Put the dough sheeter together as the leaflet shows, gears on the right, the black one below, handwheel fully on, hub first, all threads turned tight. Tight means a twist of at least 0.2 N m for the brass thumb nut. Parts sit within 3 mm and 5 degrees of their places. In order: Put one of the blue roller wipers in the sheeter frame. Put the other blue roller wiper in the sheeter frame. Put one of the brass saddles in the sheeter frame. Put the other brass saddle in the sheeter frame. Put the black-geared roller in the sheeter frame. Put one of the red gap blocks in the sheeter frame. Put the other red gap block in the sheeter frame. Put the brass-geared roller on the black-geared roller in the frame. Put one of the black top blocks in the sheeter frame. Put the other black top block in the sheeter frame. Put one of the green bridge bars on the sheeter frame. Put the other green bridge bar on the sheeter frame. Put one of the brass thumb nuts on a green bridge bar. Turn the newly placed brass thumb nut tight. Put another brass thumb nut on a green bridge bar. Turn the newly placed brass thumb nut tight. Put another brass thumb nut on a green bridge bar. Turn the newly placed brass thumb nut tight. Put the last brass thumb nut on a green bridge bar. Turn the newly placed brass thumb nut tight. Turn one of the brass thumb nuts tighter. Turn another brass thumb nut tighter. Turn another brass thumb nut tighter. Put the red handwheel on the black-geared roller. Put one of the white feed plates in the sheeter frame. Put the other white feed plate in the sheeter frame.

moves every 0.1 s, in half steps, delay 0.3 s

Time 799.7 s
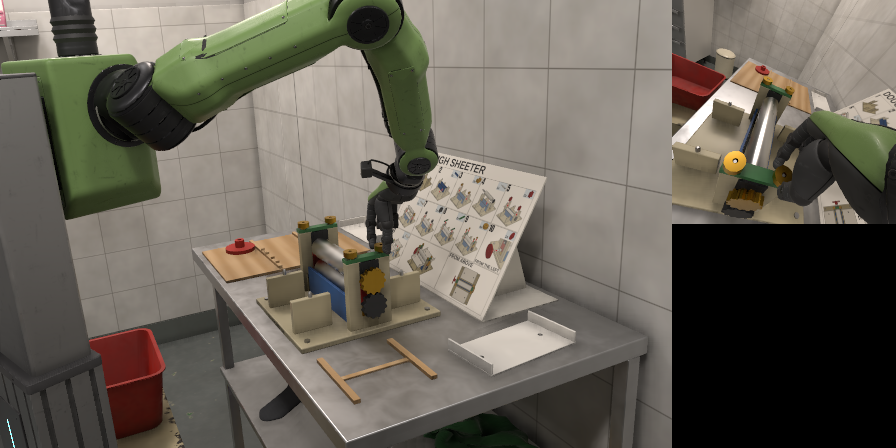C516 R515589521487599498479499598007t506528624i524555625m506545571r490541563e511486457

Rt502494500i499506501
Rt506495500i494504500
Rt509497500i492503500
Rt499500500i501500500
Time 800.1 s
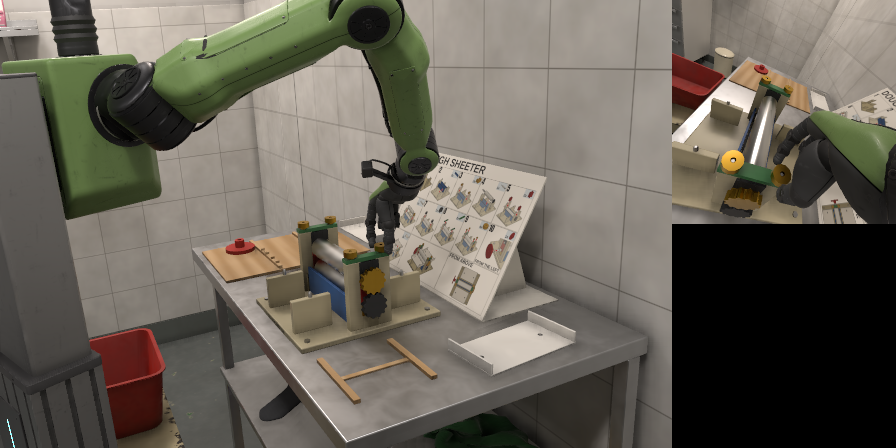C516 R516589522487599498479499598014t505525624i525562625m506545571r490541563e511486457

Rt499502500i501501500m500500501r500500501
Rt503503500i497504500m500499503r500499503
Ri495505500m500499503
Rt505506500i495499500
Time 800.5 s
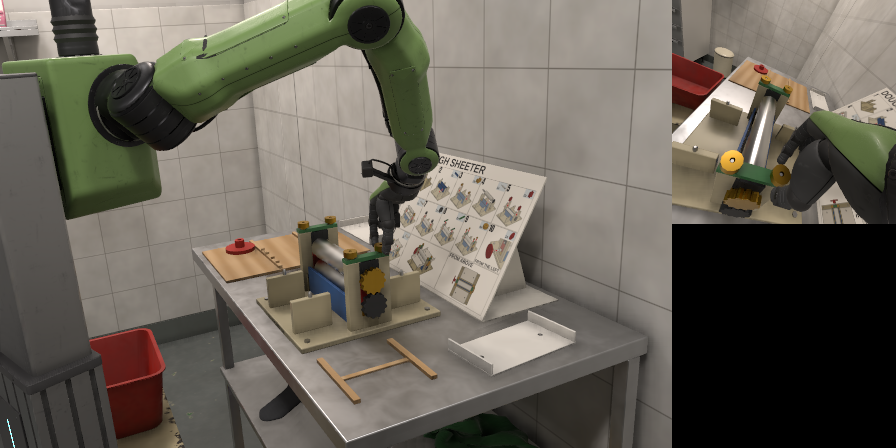C516 R516589522487599498479499598018t509522624i522565625m506545571r490541563e511486457

hold
Rt501499500i499496500
Ri500495500
Ri500495500
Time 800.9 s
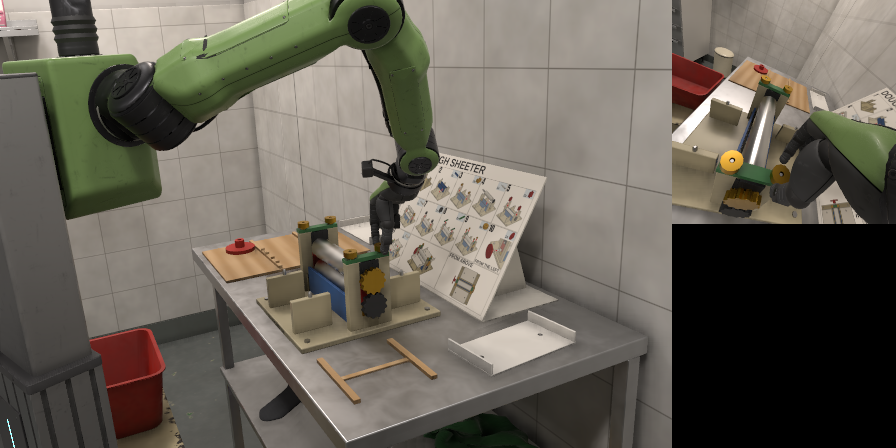C516 R516589522487599498479499598016t514525624i516567625m506544574r490540566e511486457

Ri500495500
Ri500494500
Rt501512498i502489496m500500499r500500499
Rt502524493i504477490m500500497r500500497
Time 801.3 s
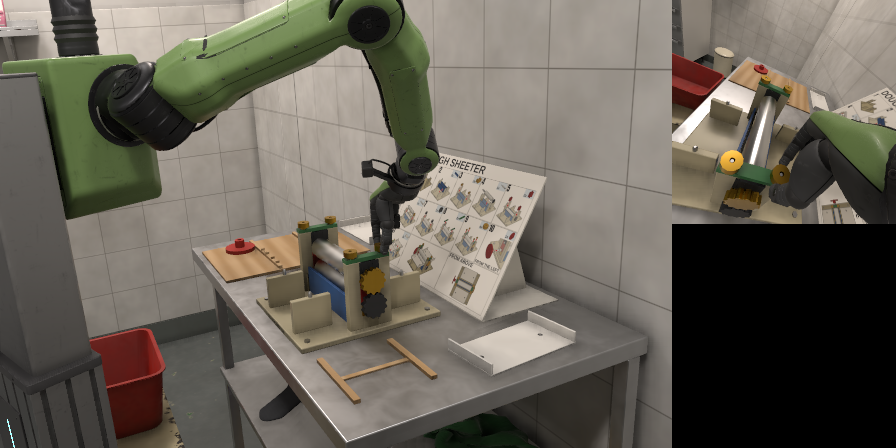C516 R516589522487599498479499598015t515523624i515562626m506544574r490540566e511486457

Rt503529490i505473486
Rt503524493i504477490m500500497r500500497
Rt503523493i504478490m500500497r500500497
Rt503520494i501480491m500500497
